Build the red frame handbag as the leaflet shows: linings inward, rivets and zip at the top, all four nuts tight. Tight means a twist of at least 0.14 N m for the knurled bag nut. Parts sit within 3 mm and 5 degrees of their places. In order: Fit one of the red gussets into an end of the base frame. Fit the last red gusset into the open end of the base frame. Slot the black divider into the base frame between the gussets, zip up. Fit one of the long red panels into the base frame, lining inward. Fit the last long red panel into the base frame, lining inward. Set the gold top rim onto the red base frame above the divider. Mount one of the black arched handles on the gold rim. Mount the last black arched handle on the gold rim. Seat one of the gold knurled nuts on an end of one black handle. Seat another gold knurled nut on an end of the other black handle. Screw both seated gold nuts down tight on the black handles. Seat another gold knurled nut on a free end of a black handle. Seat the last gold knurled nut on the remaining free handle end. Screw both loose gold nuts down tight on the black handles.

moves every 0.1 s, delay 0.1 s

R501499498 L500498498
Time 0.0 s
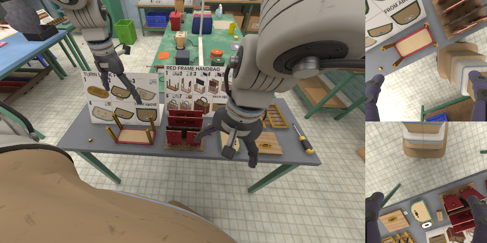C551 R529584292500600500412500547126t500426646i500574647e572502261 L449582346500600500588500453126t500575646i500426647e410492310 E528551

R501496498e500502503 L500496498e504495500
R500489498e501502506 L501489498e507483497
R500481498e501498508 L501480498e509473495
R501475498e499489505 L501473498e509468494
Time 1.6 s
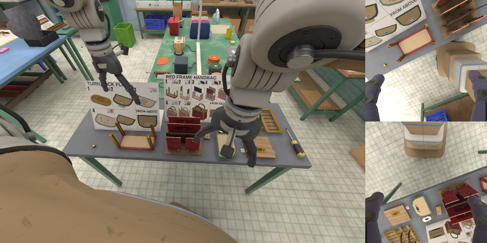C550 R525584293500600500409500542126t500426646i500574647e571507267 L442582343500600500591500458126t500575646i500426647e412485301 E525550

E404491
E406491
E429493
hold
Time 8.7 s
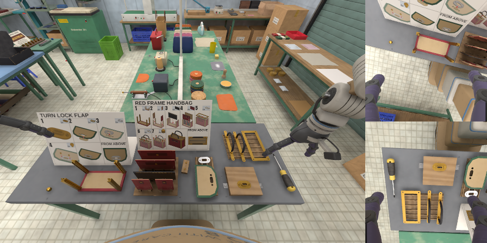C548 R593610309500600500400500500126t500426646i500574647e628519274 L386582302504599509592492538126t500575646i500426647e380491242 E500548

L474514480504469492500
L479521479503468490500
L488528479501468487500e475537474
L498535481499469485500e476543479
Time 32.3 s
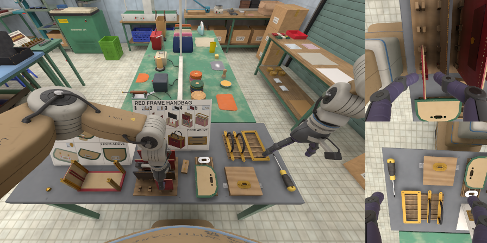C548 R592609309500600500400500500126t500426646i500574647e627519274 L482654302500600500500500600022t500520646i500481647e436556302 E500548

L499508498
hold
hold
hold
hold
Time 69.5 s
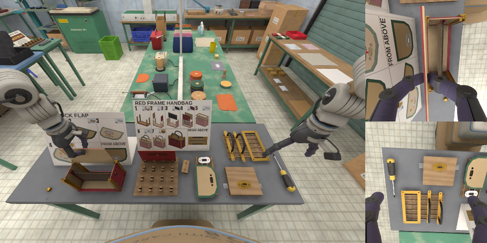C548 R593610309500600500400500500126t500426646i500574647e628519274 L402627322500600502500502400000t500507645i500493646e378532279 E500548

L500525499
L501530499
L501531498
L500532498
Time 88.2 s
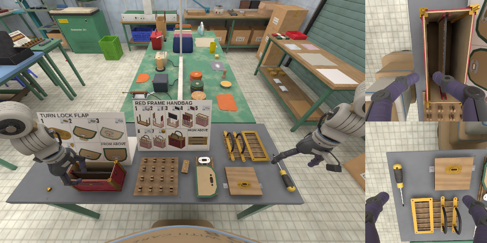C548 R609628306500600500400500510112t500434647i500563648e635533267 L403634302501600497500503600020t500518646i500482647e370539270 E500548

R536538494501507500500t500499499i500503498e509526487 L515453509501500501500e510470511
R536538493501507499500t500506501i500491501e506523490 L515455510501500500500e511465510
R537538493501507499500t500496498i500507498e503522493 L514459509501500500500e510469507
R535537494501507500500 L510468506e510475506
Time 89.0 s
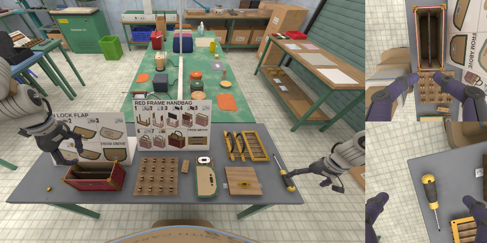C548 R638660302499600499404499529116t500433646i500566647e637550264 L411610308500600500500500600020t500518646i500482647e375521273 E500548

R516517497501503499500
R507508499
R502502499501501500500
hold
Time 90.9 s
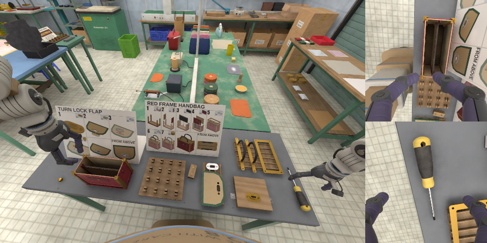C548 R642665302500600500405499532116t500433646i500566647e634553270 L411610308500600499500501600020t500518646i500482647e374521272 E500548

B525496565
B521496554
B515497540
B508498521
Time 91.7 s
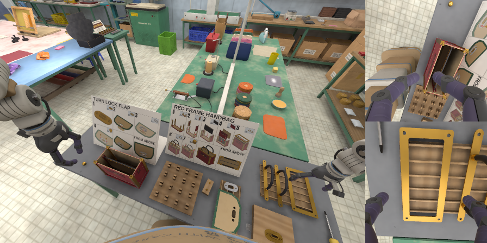C548 R643665301500600500405500532116t500433646i500566647e636553265 L411610307500600500500500600020t500518646i500482647e375521273 E500548

R499506498
R500514496
R500519495
R499521495500501499500
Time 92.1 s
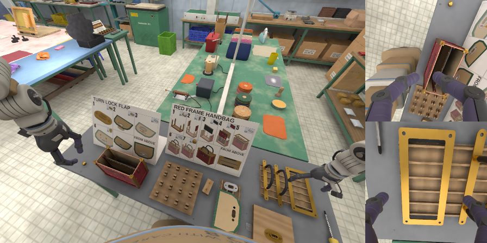C548 R643669301500600500405500532116t500433646i500566647e634556266 L411610308500600499500501600020t500518646i500482647e375521273 E500548

R499520497
R499517499
R499514499
R499511499
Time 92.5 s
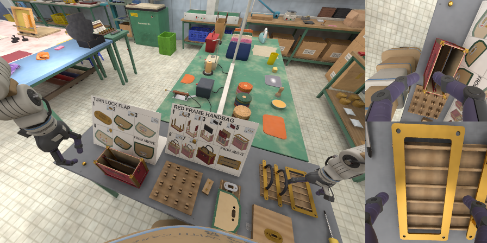C548 R643677300500600500405500532116t500433646i500566647e631563268 L411610308500600499500501600020t500518646i500482647e375521273 E500548

hold
R499501498
hold
hold
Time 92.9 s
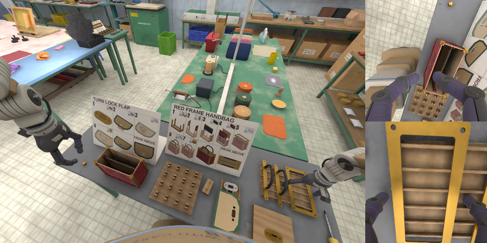C548 R643680300500600500405500532116t500433646i500566646e630564269 L411610308500600499500501600020t500518646i500482647e375521273 E500548

Rt500507500i500495500
hold
Ri500494500
Ri500494500
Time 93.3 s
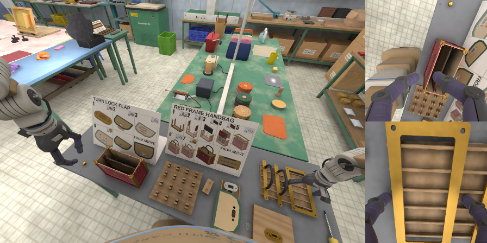C548 R643680300500600500405500532104t500440646i500561646e630564269 L411610308500600499500501600020t500518646i500482647e375521273 E500548

Ri500494500
Rt500501500i500494500
Rt500502500i500494500
Rt500503500i500493500
Rt500504500i500493501
Rt500503501i500493501
Rt500510501i500482501
Rt500517501i500472499
R500499499t500518501i500471499
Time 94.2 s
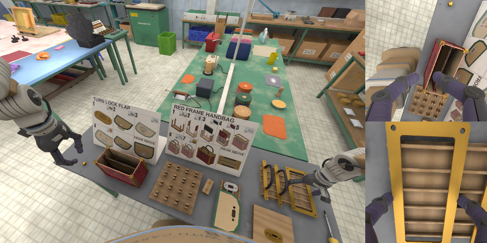C548 R643680300500600500405500532094t500443646i500554646e630564269 L411610308500600499500501600020t500518646i500482647e375521273 E500548

Rt500520500i500470498
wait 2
R500488499
R500477499
R499464499
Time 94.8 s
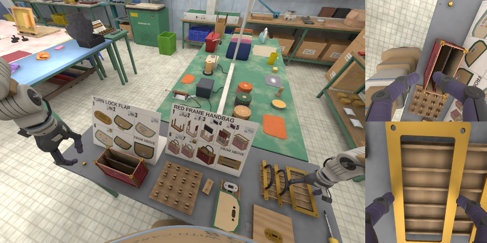C548 R643676300501600500405500533094t500443646i500554646e632561267 L411610308500600499500501600020t500518646i500482647e375521273 E500548

R498458499
R495454500
R489456500500498501500
R474467500499492501500e505482494
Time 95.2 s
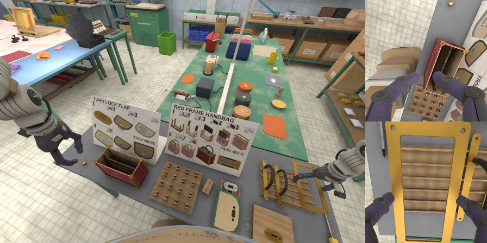C548 R641659300500600501405500532094t500443646i500554646e638550260 L411610308500600499500501600020t500518646i500482647e375521273 E500548

R459478500499486500500e500489503
R449486500499484500500e496493510
R444489500500483500500e493495516
R444492500499483500500
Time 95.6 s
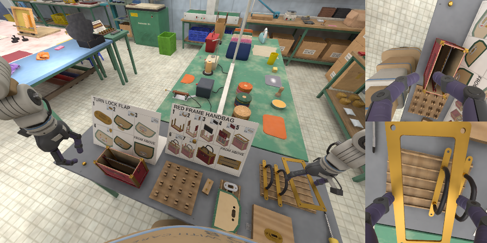C548 R622652300501600500401501511094t500443646i500554646e638546263 L411610308500600499500501600020t500518646i500482647e375521273 E500548

R444491500500483501500
R445491500500483501500
R445491500500483501500
R445492500499483500500
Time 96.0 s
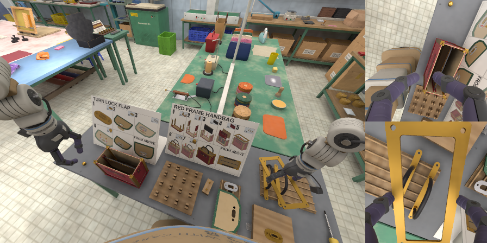C548 R600649301500600501401501487094t500443646i500554646e632546273 L411610308500600499500501600020t500518646i500482647e375521273 E500548

R445492499499483500500
R446492499500483500500e468498535
R446492500500483501500
R445491500500483501500
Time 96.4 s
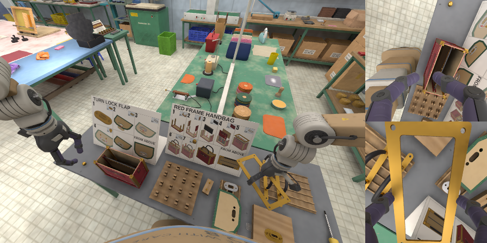C548 R577647301501600500407501462094t500443646i500554646e619546287 L411610308500600499500501600020t500518646i500482647e375521273 E500548

R447492500499484501500
R446491500500483500500
R445492500500483500500
R445491499500483501500e448495521
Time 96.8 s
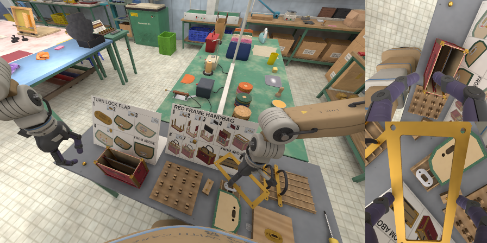C548 R558644302501600500417501444094t500443646i500554646e605547296 L411610307500600499500501600020t500518646i500482647e375522273 E500548

R447492500500484501500
R448491500500484500500
R448492499500483500500
R449492499500484501500
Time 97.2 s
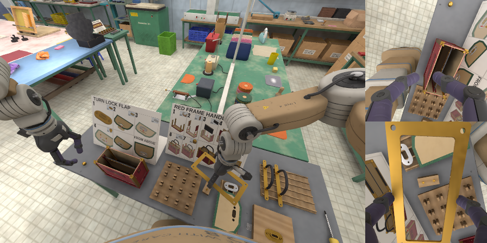C548 R533640302501600500435500424094t500443646i500554646e579545304 L411610307500600499500501600020t500518646i500482647e376521273 E500548

R453492500501485501500
R464493500501488501500
R475495499500492501500
R487497499500496501500
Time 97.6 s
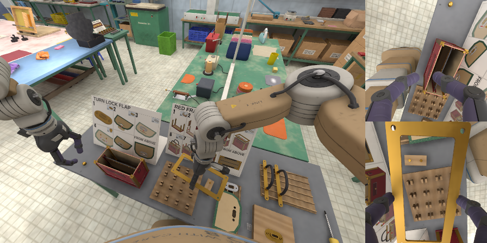C548 R517638302500600500449500414094t500443646i500554646e564544303 L411610307500600499500501600020t500518646i500482647e376521273 E500548

hold
R501498499501500500500
hold
hold
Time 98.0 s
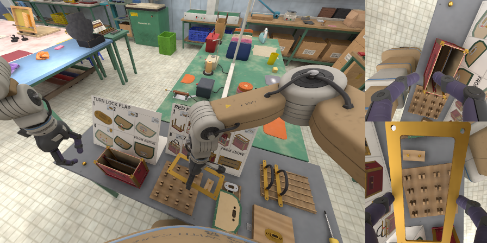C548 R515638302500600500450500413094t500443646i500554646e563544303 L411610307500600499500501600020t500518646i500482647e376521273 E500548

R501499499
hold
R503500499
hold
R503499498
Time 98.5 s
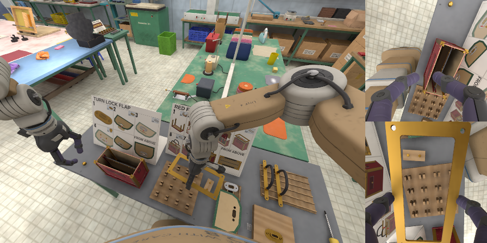C548 R516638302500600500450500413094t500443646i500554646e563544303 L411610307500600499500501600020t500518646i500482647e376521273 E500548

hold
hold
hold
B501502501
B503509504
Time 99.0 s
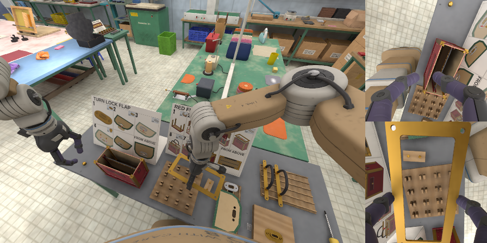C548 R516638302500600500450500413094t500443646i500554646e563544303 L411610307500600499500501600020t500518646i500482647e376521273 E500548

B507520508
B511532511
B515542515
B517551518
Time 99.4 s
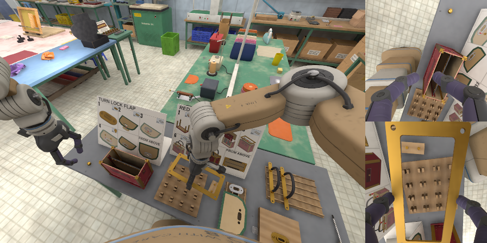C548 R515638303500600500450500413094t500443646i500554646e558544305 L410610308500600499500501600020t500518646i500482647e371521273 E500548

B519558521
B521563523
B522565523
B522567524
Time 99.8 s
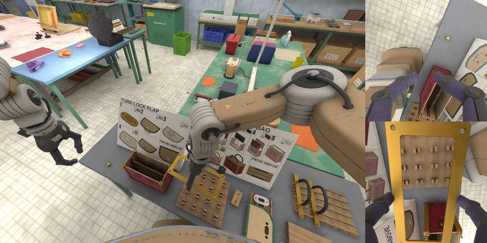C548 R516638302500600500450500413094t500443646i500554646e559544305 L411610307500600499500501600020t500518646i500482647e372521273 E500548

B521564523
B519558521
B518553519
B515544516
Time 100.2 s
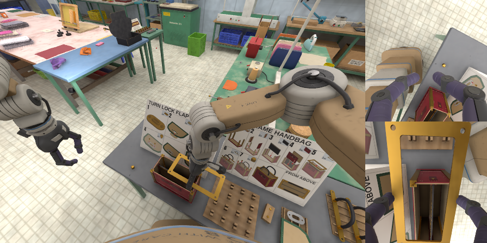C548 R517638302500600500450500413094t500443646i500554646e562544304 L412610307500600499500501600020t500518646i500482647e375521272 E500548

B512535512
B508524508
B503511504
hold
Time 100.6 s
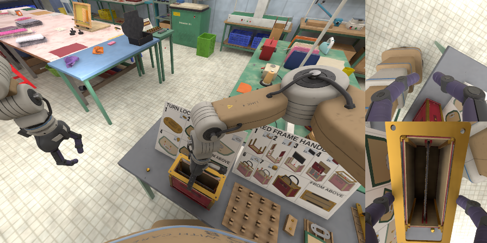C548 R517638302500600500450500413094t500443646i500554646e565544303 L412610307500600499500501600020t500518646i500482647e378521272 E500548

hold
hold
R498499500
hold
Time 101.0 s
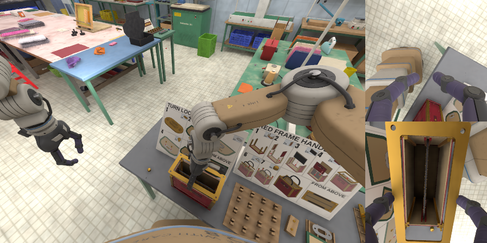C548 R516638302500600500450500413094t500443646i500554646e563544303 L411610308500600499500501600020t500518646i500482647e375521273 E500548

hold
hold
hold
hold
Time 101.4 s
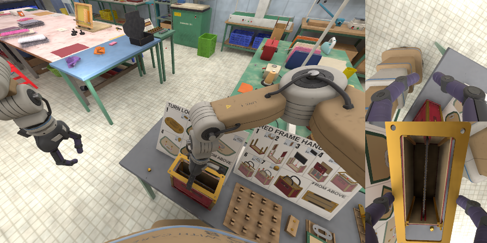C548 R516638302500600500450500413094t500443646i500554646e563544303 L411610307500600499500501600020t500518646i500482647e376521273 E500548

hold
R502505498
R504511498501501501500
R505513498
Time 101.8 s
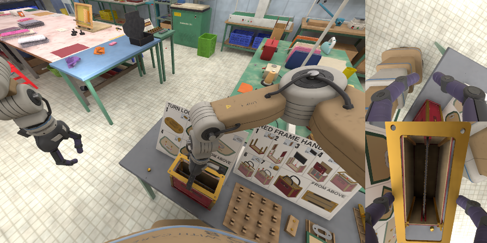C548 R516640302500600500450500413094t500443646i500554646e564546303 L411610307500600499500501600020t500518646i500482647e376521273 E500548

R504511499
R502507499
hold
R501499498
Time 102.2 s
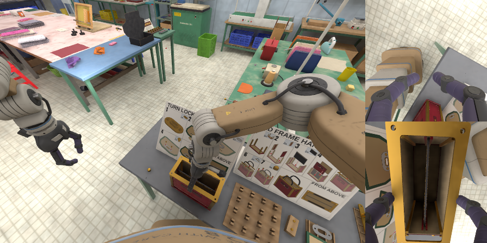C548 R517644302499600501449500414094t500443646i500554646e564548303 L411610307500600499500501600020t500518646i500482647e376521273 E500548

hold
hold
R501501499500500501500
R501503499
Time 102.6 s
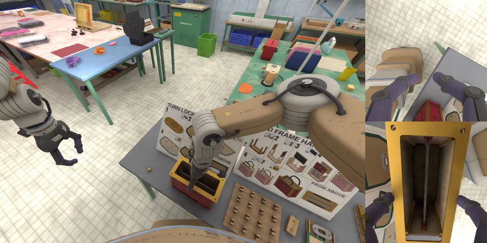C548 R517645302499600501449500414094t500443646i500554646e564549303 L411610307500600499500501600020t500518646i500482647e376521273 E500548

R501504499
R501504498
R501504498
R501504499
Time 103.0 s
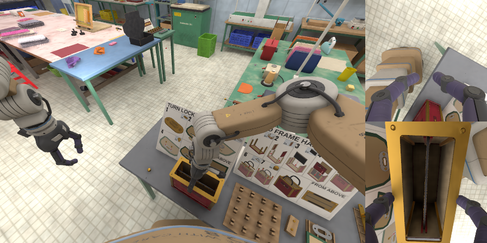C548 R517647302498600501449500414094t500443646i500554646e564550303 L411610307500600499500501600020t500518646i500482647e376521273 E500548

R501504499
R501504499
hold
hold
